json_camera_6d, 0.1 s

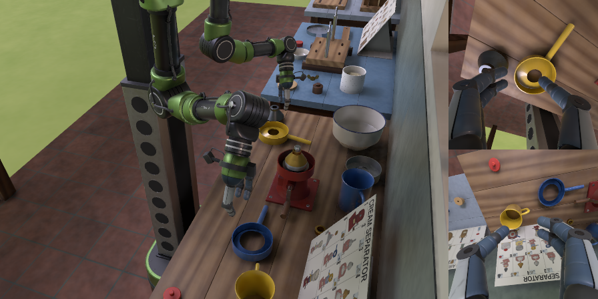R 32 128 955, 4 78 62, 42 -58 70, 45, tips 0 -32 145, 12 31 146, -12 30 147. L 260 -202 1685, 4 79 61, 4 61 -79, 50, tips 0 34 146, 12 -33 146, -12 -33 146. Base. Camera 1041, -3 -78 -62
{"right": {"position": [0.032, 0.128, 0.955], "rotation": [-0.904, -0.234, 0.357, 0.425, -0.577, 0.698], "gripper": 0.045, "thumb": [0.000, -0.032, 0.145], "index": [0.012, 0.031, 0.146], "middle": [-0.012, 0.030, 0.147]}, "left": {"position": [0.260, -0.202, 1.685], "rotation": [0.998, -0.058, 0.010, 0.043, 0.609, -0.792], "gripper": 0.050, "thumb": [0.000, 0.034, 0.146], "index": [0.012, -0.033, 0.146], "middle": [-0.012, -0.033, 0.146]}, "base": [0.000, 0.000, 0.000]}

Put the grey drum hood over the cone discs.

{"right": {"position": [0.032, 0.128, 0.955], "rotation": [-0.904, -0.234, 0.356, 0.425, -0.576, 0.699], "gripper": 0.045, "thumb": [0.000, -0.032, 0.145], "index": [0.012, 0.031, 0.146], "middle": [-0.012, 0.030, 0.147]}, "left": {"position": [0.238, -0.225, 1.746], "rotation": [0.980, -0.148, 0.132, 0.195, 0.603, -0.774], "gripper": 0.050, "thumb": [0.000, 0.034, 0.146], "index": [0.012, -0.033, 0.146], "middle": [-0.012, -0.032, 0.146]}, "base": [0.000, 0.000, 0.000]}
